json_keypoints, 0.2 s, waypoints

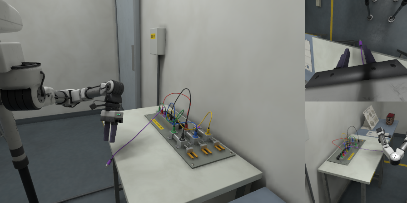R 509 -35 939, -23 -37 -90, -38 89 -26, 40. Base. Camera 431 -699 1335, 37 87 -33, 92 -38 1
{"arm": {"points": [537.3, 8.5, 1047.0, 521.0, -62.1, 946.7, 497.9, -8.5, 931.0]}, "base": [0.0, 0.0, 0.000]}

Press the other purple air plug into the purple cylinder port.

{"arm": {"points": [531.2, 5.6, 1023.3, 509.9, -63.9, 923.2, 485.8, -10.3, 909.3]}, "base": [0.1, -0.2, 0.000]}
